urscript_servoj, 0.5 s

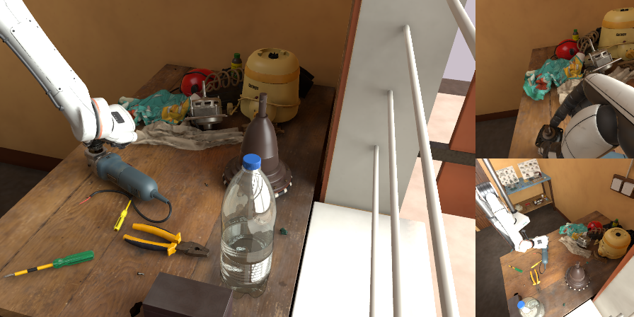R joints 17 38 110 36 78 -112, 496 74 866, -48 46 -75, 70 71 -1, 15, tips 21 41 177, 21 92 178, 10 64 90, -14 61 79, -31 59 72. Torso joints 534. Base. Camera 711 -999 1511, 14 81 -56, 99 -15 3
servoj([0.3053, 0.6637, 1.9237, 0.6230, 1.3557, -1.9473])
rq_move(226)
set_thumb([0.021, 0.041, 0.177])
set_index([0.021, 0.092, 0.178])
set_middle([0.010, 0.064, 0.090])
set_ring([-0.014, 0.061, 0.079])
set_little([-0.031, 0.059, 0.072])
set_torso([0.534])
set_base([0.000, 0.000, 0.0000])

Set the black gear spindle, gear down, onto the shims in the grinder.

servoj([0.3079, 0.6696, 1.9236, 0.6273, 1.3523, -1.9531])
rq_move(255)
set_thumb([0.025, 0.061, 0.171])
set_index([0.024, 0.074, 0.173])
set_ring([-0.014, 0.062, 0.079])
set_base([0.000, 0.000, 0.0001])
